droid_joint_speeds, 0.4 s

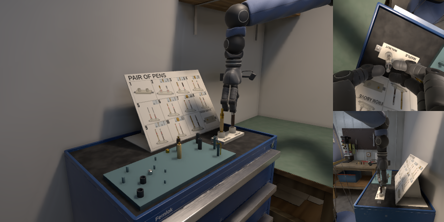R joints 116 61 -124 119 -75 5 44, 636 -421 105, 0 -1 -100, -19 98 -1, 11, tips 0 -19 159, 15 18 161, -15 12 159. Torso joints 818. Base. Camera 304 400 312, 62 -75 -23, -77 -63 -2

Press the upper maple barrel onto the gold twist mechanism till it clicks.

[0.03, 0.01, 0.02, 0.01, -0.04, 0.03, 0.01, 0.85, 0.000, -0.009, 0.000, 0.000, 0.009, -0.003, 0.000, 0.022, 0.003, 0.000, 0.000, 0.000, 0.000]
